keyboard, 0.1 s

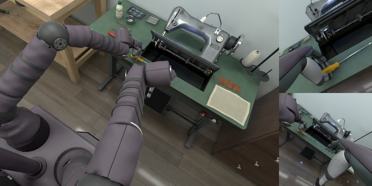R 165 646 405, 0 100 0, 54 0 84, 114, tips 15 -24 137, 21 109 141, 4 109 141, -13 110 136, -28 111 118. L 104 865 740, 15 98 -9, -53 0 -85, 16, tips 17 -26 139, 22 -56 141, 5 -56 140, -12 -55 135, -27 -54 121. Camera 1646, 12 87 48, 99 -14 0

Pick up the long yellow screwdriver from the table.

L> x15
